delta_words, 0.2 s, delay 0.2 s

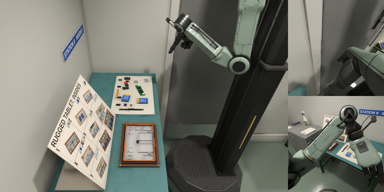R 229 519 1167, -24 93 29, 77 0 64, 81, tips 20 -13 147, 20 121 150, 8 53 91, -13 48 80. Camera 761, 2 61 79, 100 -3 0

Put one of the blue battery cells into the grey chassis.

R left 21 down 5 near 16 tipaway 1 ccw 1 tipleft 1 close 19t500514501i500487500m500500498r500500500
